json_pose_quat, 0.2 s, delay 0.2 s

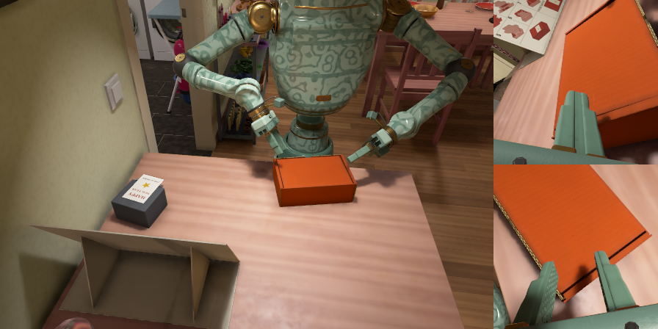R 439 -213 133, 46 47 -75, 87 -42 27, 38. L 496 7 120, 33 -88 -34, -61 8 -79, 0. Base. Camera 1371 -395 826, -78 6 -63, 8 100 -1
{"right": {"position": [0.439, -0.213, 0.133], "rotation": [0.065, -0.768, -0.535, -0.347], "gripper": 0.038}, "left": {"position": [0.496, 0.007, 0.120], "rotation": [0.062, 0.369, -0.731, 0.571], "gripper": 0.000}, "base": [0.000, 0.000, 0.000]}

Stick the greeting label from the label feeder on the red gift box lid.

{"right": {"position": [0.437, -0.314, 0.136], "rotation": [-0.085, -0.760, -0.531, -0.366]}, "left": {"position": [0.505, -0.012, 0.125], "rotation": [0.120, 0.440, -0.725, 0.516]}}
